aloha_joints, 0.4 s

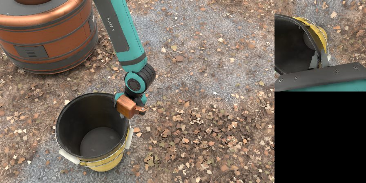R joints 4 54 94 -25 41 40, 869 -119 298, -12 -27 -96, 39 87 -30, 8. Camera 1209 -370 1067, -41 39 -82, 69 72 0
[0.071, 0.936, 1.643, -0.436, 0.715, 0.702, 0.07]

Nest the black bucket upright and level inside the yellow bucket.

[0.070, 0.930, 1.645, -0.434, 0.719, 0.698, 0.44]
